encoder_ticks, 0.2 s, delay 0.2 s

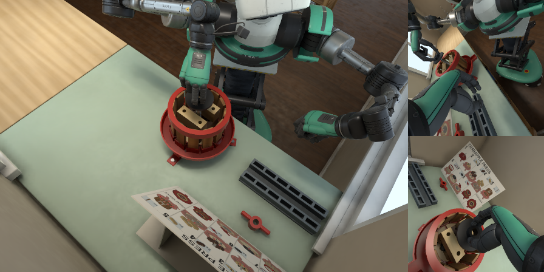R joints 147 55 -91 119 92 -91 64, 473 -145 249, 0 -1 -100, 100 0 0, 26, tips 16 23 124, 24 64 125, 6 65 125, -10 43 56, -22 42 51. L joints 117 45 -75 77 131 -108 -76, 514 188 195, 1 0 -100, 54 84 1, 21, tips 15 -29 125, 24 -65 126, 7 -65 126, -10 -41 66, -21 -39 60. Torso joints 131. Base. Camera 975 -90 895, -50 -3 -87, -16 99 6
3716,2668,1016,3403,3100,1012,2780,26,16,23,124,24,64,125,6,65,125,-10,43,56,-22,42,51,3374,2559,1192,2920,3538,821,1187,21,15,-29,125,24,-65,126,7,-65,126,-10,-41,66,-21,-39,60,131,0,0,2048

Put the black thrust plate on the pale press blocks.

3703,2678,1009,3436,3076,1021,2798,11,17,40,120,23,55,122,6,57,122,-10,43,55,-22,42,51,3374,2559,1193,2921,3538,822,1187,22,15,-28,125,24,-65,126,7,-65,126,-10,-41,66,-21,-39,60,131,0,0,2048
